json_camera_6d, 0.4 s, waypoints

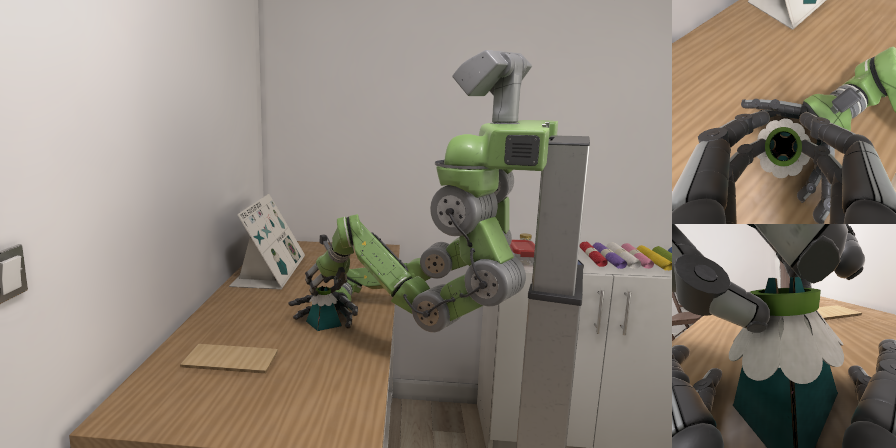R -43 269 1611, -39 33 -86, -92 -8 38, 126, tips 18 -100 127, 18 102 130, -18 83 140, -18 -82 140. L -42 181 1624, -32 65 69, 86 -11 50, 33, tips 18 25 146, 18 -24 147, -18 -26 147, -18 26 147. Base. Camera 657, 0 -97 -22
{"right": {"position": [-0.043, 0.269, 1.611], "rotation": [-0.053, -0.941, -0.335, -0.921, -0.084, 0.381], "gripper": 0.126, "thumb": [0.018, -0.100, 0.127], "index": [0.018, 0.102, 0.130], "middle": [-0.018, 0.083, 0.140], "ring": [-0.018, -0.082, 0.140]}, "left": {"position": [-0.042, 0.181, 1.624], "rotation": [-0.403, -0.753, 0.520, 0.858, -0.114, 0.501], "gripper": 0.033, "thumb": [0.018, 0.025, 0.146], "index": [0.018, -0.024, 0.147], "middle": [-0.018, -0.026, 0.147], "ring": [-0.018, 0.026, 0.147]}, "base": [0.000, 0.000, 0.000]}

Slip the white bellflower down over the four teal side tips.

{"right": {"position": [-0.041, 0.267, 1.620], "rotation": [-0.052, -0.941, -0.335, -0.921, -0.084, 0.381], "gripper": 0.126, "thumb": [0.018, -0.100, 0.127], "index": [0.018, 0.102, 0.130], "middle": [-0.018, 0.092, 0.136], "ring": [-0.018, -0.091, 0.137]}, "left": {"position": [-0.042, 0.182, 1.624], "rotation": [-0.403, -0.753, 0.520, 0.858, -0.113, 0.501], "gripper": 0.052, "thumb": [0.018, 0.036, 0.146], "index": [0.018, -0.036, 0.146], "middle": [-0.018, -0.011, 0.140], "ring": [-0.018, 0.013, 0.141]}, "base": [0.000, 0.000, 0.000]}
